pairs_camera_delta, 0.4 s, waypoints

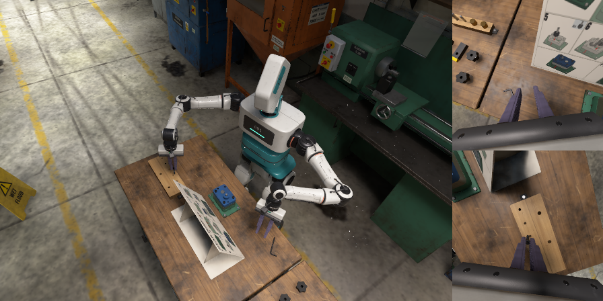R -294 94 1670, -4 67 74, -100 2 -7, 11. L 169 391 1418, -21 84 50, -86 -41 32, 32. Base. Camera 2310, 4 -66 -75

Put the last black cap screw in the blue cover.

R: position x=+71 y=-1 z=-40 rotation rx=+1.8 ry=-29.4 rz=-32.6 grip=-10 | L: position x=+0 y=+0 z=+0 | base forward=+0 left=+0 turn_left=+0.0
